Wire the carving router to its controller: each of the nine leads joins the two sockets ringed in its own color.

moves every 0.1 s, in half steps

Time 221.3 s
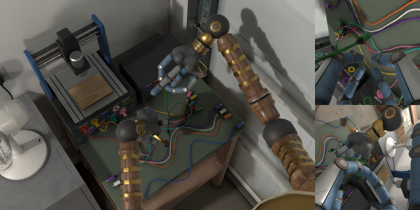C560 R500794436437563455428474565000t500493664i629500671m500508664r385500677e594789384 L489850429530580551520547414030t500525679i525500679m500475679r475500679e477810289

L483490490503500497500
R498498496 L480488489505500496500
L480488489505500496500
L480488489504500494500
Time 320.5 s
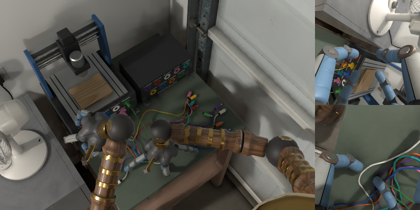C560 R495872396499600500474500596037t500475663i646500657m500531665r355500658e597801374 L425807397441576529423459452061t500541679i541500679m500460678r460500678e446800285

R502492495t500500499m500496497
R501496493t500502498i497500503m500492496r502500502
R501500493t500503501i500500501m500496500r499500500
R501502493t500503501
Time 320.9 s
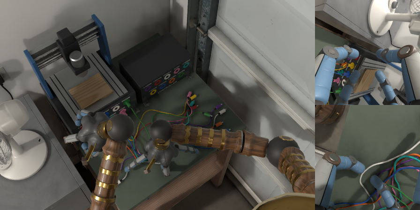C560 R495871395499600500474500596022t500480662i645500658m500522661r355500658e598801374 L425807396441576529423459451061t500541679i541500679m500460678r460500678e446800285

R500506496t500503501i501500499m500497501
R500514496t500501500m500498500
R501516497t500503498i500500499m500496497r503500502
Rt500501500i502500498m500498500r501500500e493494503
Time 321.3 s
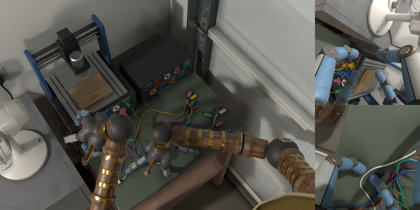C560 R495874395499600499474500596016t500483662i643500660m500519662r355500658e598802373 L425807397441576529423459452061t500541679i541500679m500460678r460500678e446800285

Rt500501499m500498499r501500500
Rt500503498i499500500m500495497r504500503
Rt500505497i495500504m500493495r505500504
Rt500503502i504500497m500498502r497500498
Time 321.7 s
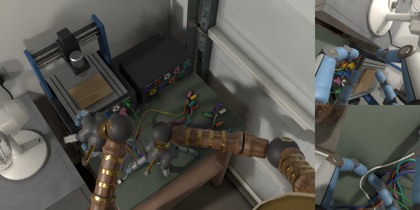C560 R495874395499600499474500596008t500487660i641500662m500514659r359500661e598801374 L425807396441576529423459451061t500541679i541500679m500460678r460500678e446800285

R501500497t500502503m500500504r495500497
Rt500502503m500500504
Rt500504501m500496501
Rt500505500m500496500
